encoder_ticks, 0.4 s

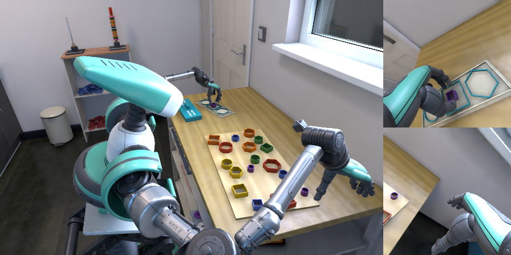R joints 122 71 -81 98 -99 80 -152, 591 -349 194, 0 0 -100, 100 -1 0, 96, tips 15 -12 123, 21 106 124, 4 106 125, -13 107 122, -28 104 102. L joints 126 80 -110 68 88 -55 10, 583 621 49, 0 -3 -100, -93 -36 1, 37, tips 15 -21 125, 24 -73 126, 6 -73 125, -10 -40 66, -21 -39 59. Torso joints 130. Base. Camera 115 -746 696, 20 84 -50, 97 -25 -5
3434,2851,1124,3161,924,2953,318,96,15,-12,123,21,106,124,4,106,125,-13,107,122,-28,104,102,3482,2960,798,2826,3055,1425,2167,37,15,-21,125,24,-73,126,6,-73,125,-10,-40,66,-21,-39,59,130,0,0,2048

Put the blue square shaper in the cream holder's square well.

3434,2851,1124,3161,924,2953,318,96,15,-12,123,21,106,124,4,106,125,-13,107,122,-28,104,102,3508,3020,843,3035,2960,1350,2291,41,15,-19,125,23,-75,126,6,-75,125,-10,-40,66,-21,-39,59,130,0,0,2048
